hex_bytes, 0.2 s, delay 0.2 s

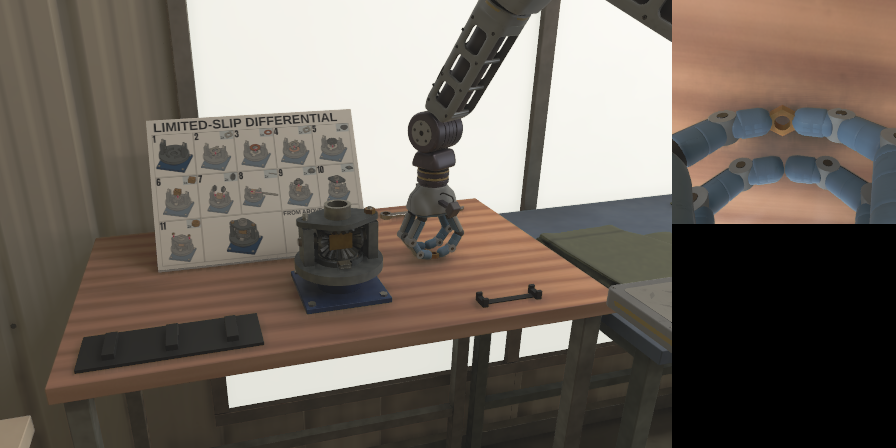R 177 488 1054, 0 100 0, -93 0 -37, 13, tips 19 -15 131, 18 14 131, -18 8 128, -18 -8 128. Base. Camera 496, -1 37 93, 100 2 0

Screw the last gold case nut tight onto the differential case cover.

81388961581C8046ADFFF80080080080080D80D800800800800800800800800800
